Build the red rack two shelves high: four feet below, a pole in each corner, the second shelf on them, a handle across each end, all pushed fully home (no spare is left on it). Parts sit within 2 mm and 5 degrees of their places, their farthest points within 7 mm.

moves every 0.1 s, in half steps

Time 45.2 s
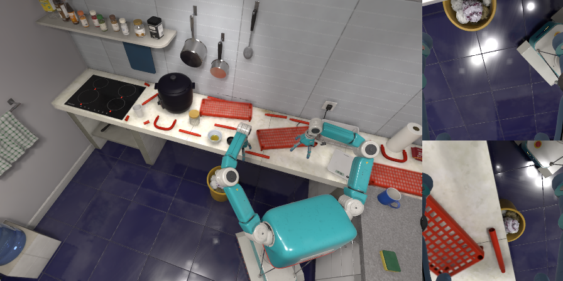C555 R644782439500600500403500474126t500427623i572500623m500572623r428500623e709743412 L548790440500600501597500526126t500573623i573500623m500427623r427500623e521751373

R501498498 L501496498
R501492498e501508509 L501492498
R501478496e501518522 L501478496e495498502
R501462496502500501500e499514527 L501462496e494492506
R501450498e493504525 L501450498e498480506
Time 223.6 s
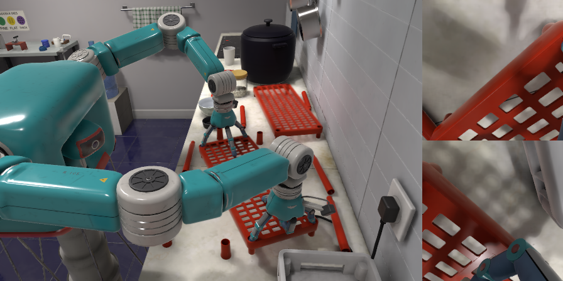C531 R533642376501600500404501471126t500425618i483500579m500576621r400500604e471581337 L503642474502600499596499528126t500575621i597500607m500424621r402500607e462559529

R486468501500506500500 L505468508501506498500
R475462504500510500500 L511462513500510500500
R463458508499514502500 L517460522500516500500
R450460514499520502500 L520460528501520498500
R437468523497524501500 L522466538503522499500
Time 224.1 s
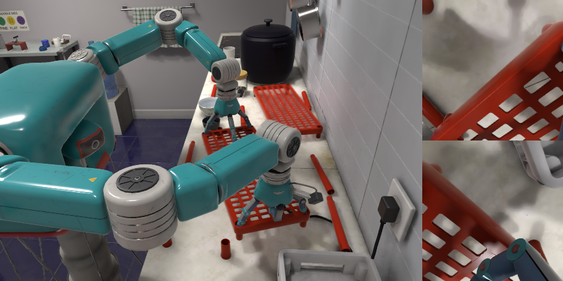C531 R525632378501600500401501483126t500425618i483500579m500576621r400500604e469576330 L507632479502600499599498517126t500575621i597500607m500424621r402500607e460556531

R430476533500524500500e490478473 L520474544502526501500
R422484545500526500500 L519484551500526500500
R418490552499528502500 L517490554501526498500
R418494556499526502500 L514494555501528498500
R420494557499526502500 L516494551501526498500
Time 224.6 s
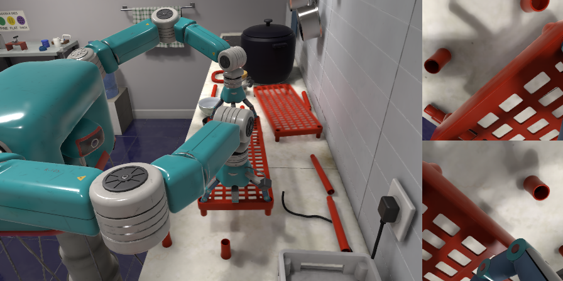C531 R506629389501600500400501505126t500425618i483500579m500576621r399500604e468572327 L512629491501600500600499494126t500575621i597500607m500424621r402500607e456557536

R424496555499526502500 L517496542500524500500
R430500547501524503500 L515498534502524501500
R444504539502520501500 L514502524503520499500
R460506528500514500500 L512506514501516498500
R474506517499510502500 L508508510501510498500
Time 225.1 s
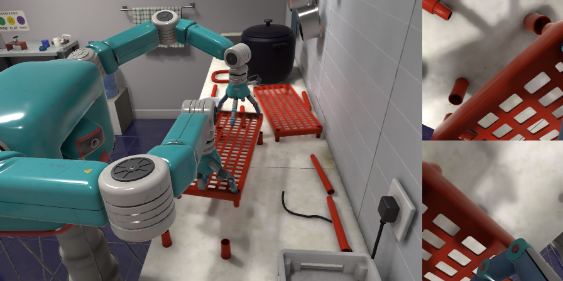C531 R488630402501600501404500528126t500425618i483500579m500576621r399500604e469572332 L517630501501600500596499471126t500575621i597500607m500424621r402500607e456559538

R485506510 L504508505
R491504504500502500500 L501504503500502500500
hold
hold
L500496500501500498500
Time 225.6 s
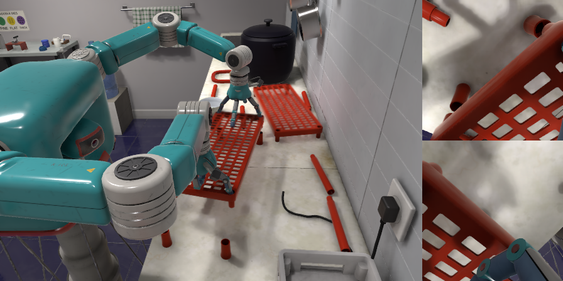C531 R486632404501600501405500530126t500425618i483500579m500576621r400500604e470572333 L518631502501600500595499469126t500575621i597500607m500424621r402500607e456560538

L500496500
R499502497 L500500500
R499506497 L498504499
R499510497 L498508499
R499512497501500503500 L498512499
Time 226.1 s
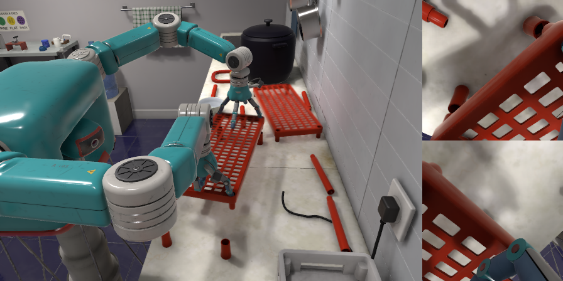C531 R486634403501600501405500530126t500425618i483500579m500576621r400500604e470573332 L518633502501600500595499469126t500575621i597500607m500424621r402500607e457561537

R499512497 L500512500
R498508499 L500508500
R498502499
hold
hold
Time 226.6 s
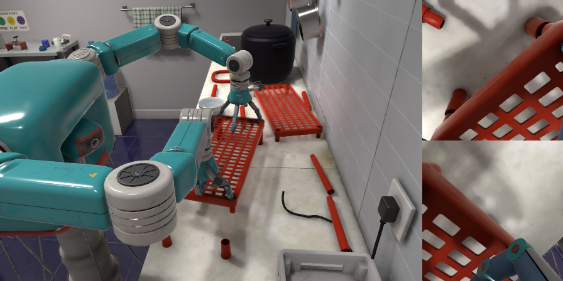C531 R486636403500600501405499530126t500425618i483500579m500576621r400500604e470575332 L518635501501600500595499469126t500575621i597500607m500424621r402500607e457562537

R497498501500498500500 L496498502502500501500
R498500503 L495500504
hold
hold
hold
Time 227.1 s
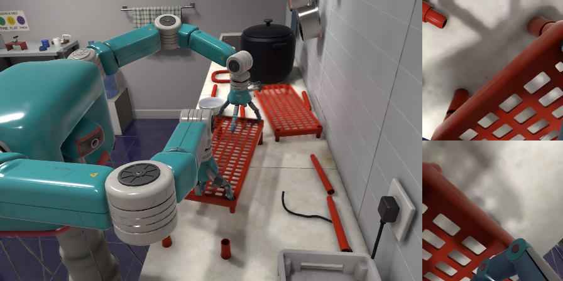C531 R486636404500600501405499530126t500425618i483500579m500576621r400500604e470575333 L518636502500600501595500469126t500575621i597500607m500424621r402500607e457562537

R497496498499500497500
R497498498 L500498500499500497500
R497500498500500500500 L500502500
R498504499 L499504502
R498506499 L499506502
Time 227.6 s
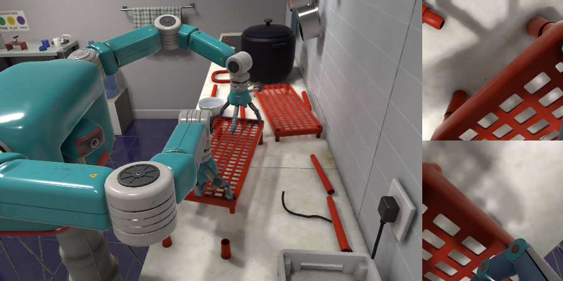C531 R486637403501600501405500530126t500425618i483500579m500576621r400500605e470576332 L518636502501600500595499469126t500575621i597500607m500424621r402500607e457563537

R497508498 L499506502
R497508498 L497508501
R498508499 L499510502
L498510503
hold
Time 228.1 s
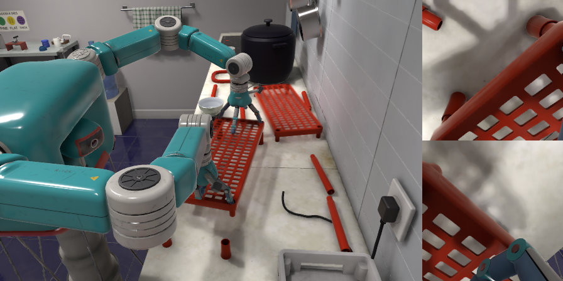C531 R486640403501600501405500530126t500425618i483500579m500576621r399500604e470577332 L518637501501600500595499469126t500575621i597500607m500423621r401500606e457563537

hold
R498494499 L498504503
R498490499 L498500503
R498486499 L498494503
R498480499 L497486501
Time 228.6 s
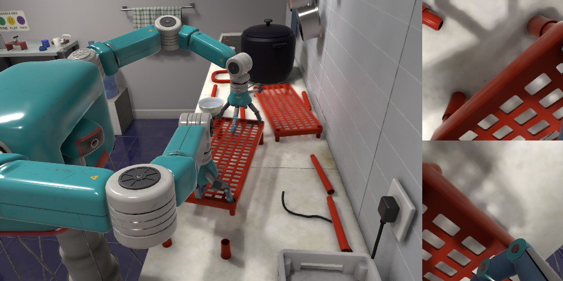C531 R486638403501600501405500530126t500425618i483500579m500576621r400500604e470576332 L518637502501600500595499469126t500575621i597500607m500424621r402500606e457563537

R498472499 L497476501
R498466499 L499468502
R498470499 L499470502
R498478499 L499476502
R498486499 L497484501
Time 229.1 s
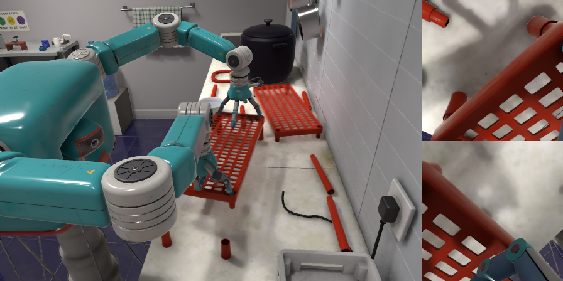C531 R486632404501600501405500530126t500425618i483500579m500576621r400500605e470573332 L518631502501600500595499469126t500575621i597500607m500424621r402500606e456560537

hold
hold
hold
R498496492 L499496495
R495494485 L495494488
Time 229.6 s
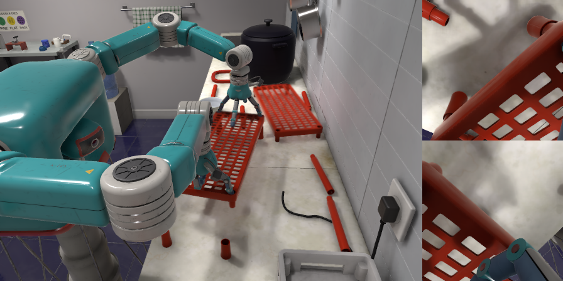C531 R486631403501600501405500530126t500425618i483500579m500576621r400500605e469572332 L518631501501600500595499469126t500575621i597500607m500424621r402500606e456560537

R492494474 L490492478
R490492466 L486492469
R489492456500498500500 L484492460502498501500e509490485
R488492449 L483490455e510490483
R486490445 L481490449500498500500e511490481
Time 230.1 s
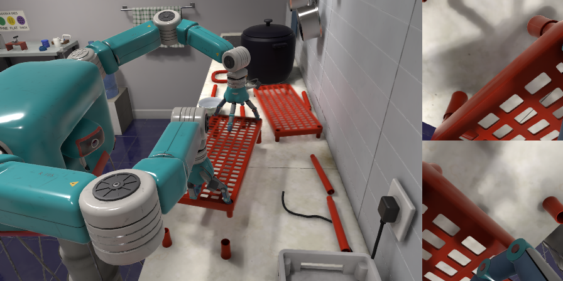C531 R484630392501600501404500529126t500425618i483500579m500576621r400500605e466571322 L514629491500600500596500470126t500575621i597500607m500424621r402500606e458558535

R486490445500498500500 L480492451e510492483
R488496449 L481496454e510494483
R490500454499498502500 L484498460503498499500
R491504464 L486504469
R492506474 L490508478
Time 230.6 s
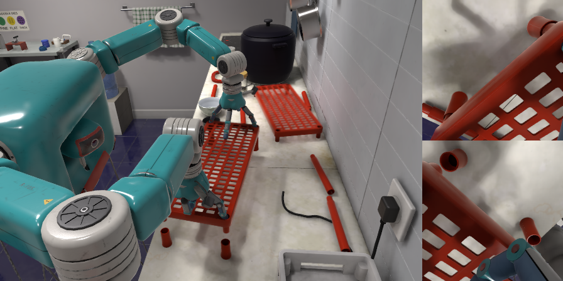C531 R481630380500600502404500528126t500425618i483500579m500576621r400500605e460570311 L510629479501600501596500472126t500575621i597500607m500424621r401500606e461557530

R493508484 L493508489500500500500
R496506491 L496506495
L497504498
L497500501
R498498499
hold
